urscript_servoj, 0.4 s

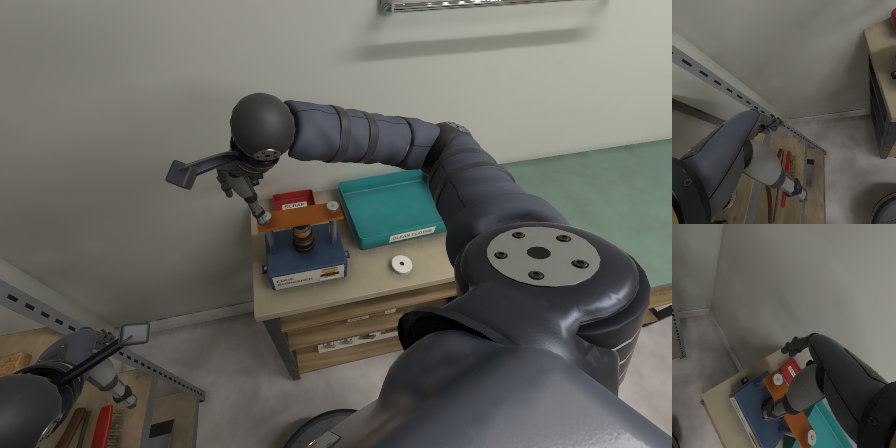R joints 64 49 -55 129 50 -98 64, 487 -180 307, 0 0 -100, 100 -1 0, 89, tips 15 -6 124, 24 96 126, 6 100 125, -10 40 67, -21 39 60. L joints 32 34 -49 137 18 -106 60, 421 121 200, 0 0 -100, -100 0 0, 96, tips 15 12 123, 21 -106 124, 4 -106 125, -13 -107 122, -28 -104 102. Torso joints 779. Base. Head -43 50. Camera 107 -52 685, 47 -44 -77, -68 -73 0
servoj([1.1191, 0.8628, -0.9619, 2.2428, 0.8717, -1.7088, 1.1237]) # right
rq_move(18) # right
set_thumb([0.015, -0.006, 0.124]) # right
set_index([0.024, 0.096, 0.126]) # right
set_middle([0.006, 0.100, 0.125]) # right
set_ring([-0.010, 0.040, 0.067]) # right
set_little([-0.021, 0.039, 0.060]) # right
servoj([0.5653, 0.5848, -0.8532, 2.3836, 0.3166, -1.8582, 1.0500]) # left
rq_move(0) # left
set_thumb([0.015, 0.012, 0.123]) # left
set_index([0.021, -0.106, 0.124]) # left
set_middle([0.004, -0.106, 0.125]) # left
set_ring([-0.013, -0.107, 0.122]) # left
set_little([-0.028, -0.104, 0.102]) # left
set_torso([0.779])
set_base([0.000, 0.000, 0.0000])
set_head([-0.7495, 0.8756])

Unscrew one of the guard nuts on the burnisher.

servoj([1.0064, 1.0626, -0.9083, 2.3226, 0.8299, -1.7348, 1.2996]) # right
rq_move(111) # right
set_thumb([0.015, 0.013, 0.124]) # right
set_index([0.024, 0.079, 0.126]) # right
set_middle([0.006, 0.081, 0.125]) # right
set_ring([-0.010, 0.041, 0.066]) # right
set_little([-0.021, 0.039, 0.061]) # right
servoj([0.5646, 0.5864, -0.8519, 2.3834, 0.3178, -1.8563, 1.0495]) # left
set_base([0.000, 0.000, -0.0005])
